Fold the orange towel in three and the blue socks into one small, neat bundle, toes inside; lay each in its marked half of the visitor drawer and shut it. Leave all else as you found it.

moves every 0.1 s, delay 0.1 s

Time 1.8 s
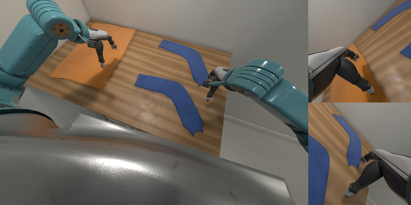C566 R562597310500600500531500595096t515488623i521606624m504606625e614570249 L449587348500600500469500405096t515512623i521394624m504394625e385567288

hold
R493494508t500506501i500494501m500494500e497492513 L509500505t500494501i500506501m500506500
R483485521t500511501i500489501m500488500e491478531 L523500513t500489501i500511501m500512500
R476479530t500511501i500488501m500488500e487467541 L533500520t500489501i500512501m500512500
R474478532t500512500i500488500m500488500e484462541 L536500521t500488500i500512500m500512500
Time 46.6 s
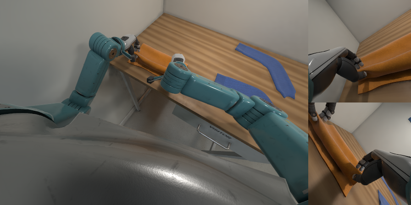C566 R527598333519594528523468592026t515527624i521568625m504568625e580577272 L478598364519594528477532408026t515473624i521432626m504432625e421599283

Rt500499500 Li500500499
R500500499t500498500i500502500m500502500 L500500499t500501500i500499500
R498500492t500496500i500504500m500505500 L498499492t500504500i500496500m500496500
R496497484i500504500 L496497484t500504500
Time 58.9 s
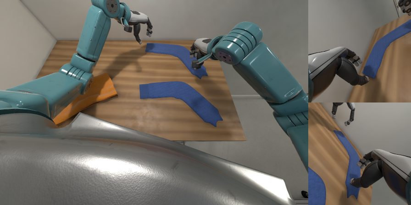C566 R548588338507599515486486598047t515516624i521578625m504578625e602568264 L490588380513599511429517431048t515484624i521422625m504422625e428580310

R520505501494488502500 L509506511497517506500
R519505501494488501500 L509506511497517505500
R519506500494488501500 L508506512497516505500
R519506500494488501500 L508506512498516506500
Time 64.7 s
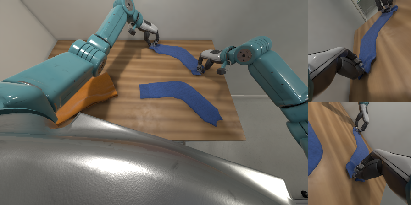C566 R561605342497600505455494589000t515537626i522550626m504549626e609570257 L498606390505600502406505467000t517457621i521442624m505442624e445567320

Rt502521492i498487495m500493496
Rt503530487i497481492m501490495
Rt504532486i497481491m501489495
Rm501490495
R501503500 L500503499
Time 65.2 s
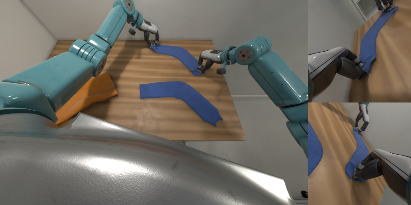C566 R561605342497600505455495589000t515537626i522548625m504548626e609570257 L498606390505600502406505467000t517457621i521442624m504443624e445567320

R503489494499499499500t504532486 L498488493499499501500
R504471487 L495470485499499502500i499514495
R504457483499498499500 L494456481499499502500t501483493
R503455481497498499500 L494454480499499502500
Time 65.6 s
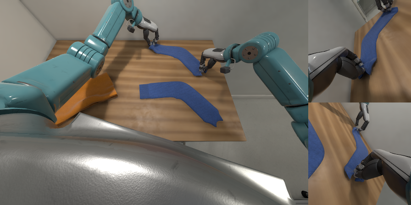C566 R562600339498600504454496589000t514538626i521547624m502547625e611567256 L497600387503600501406504466000t517456621i521442624m504443624e442568319

R503456482497498499500 L494455481499498503500
R504459483497498499500 L494457482t501482492i499515494m500505498
R502472488498499499500 L496471487499499501500m500506498
R501489495 L498488495
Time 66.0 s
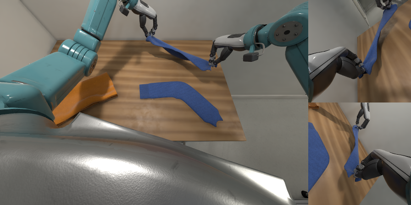C566 R563581332500600501451499587000t514538626i521547624m502547625e615559256 L495582379500600501407500464000t517456622i521441624m504443624e437566320

hold
hold
hold
hold
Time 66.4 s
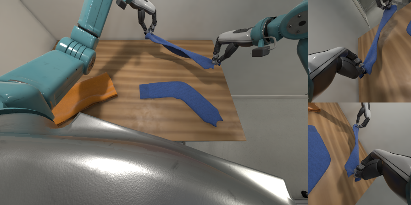C566 R563579330500600500451500587000t514538626i521547624m502547625e615558256 L494578378500600500407500463000t517456622i522442624m504443624e437565320

hold
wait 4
B494498500
B481494500
B466489500
